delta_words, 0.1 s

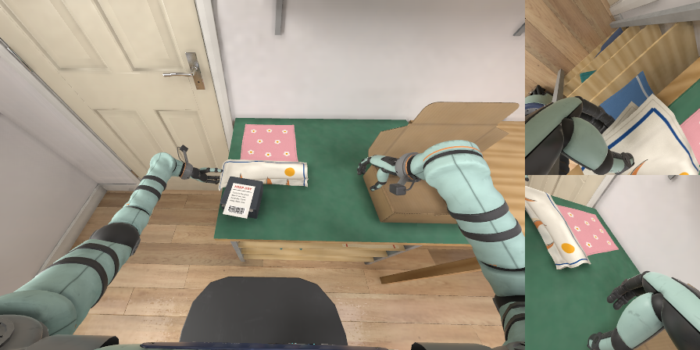R 306 423 291, 1 100 0, -25 0 97, 45, tips 12 11 105, 18 68 105, 3 69 106. L -172 576 422, 99 0 10, 0 -100 0, 30, tips 13 -18 105, 17 -61 106, 3 -58 105. Base. Camera 575, 0 81 59, 100 0 0

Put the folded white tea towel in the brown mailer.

R right 0 tipaway 0 open 1t500500500i500500500m500499500 L up 1 away 1 close 15t500493500i500510500m500505500 B500500500
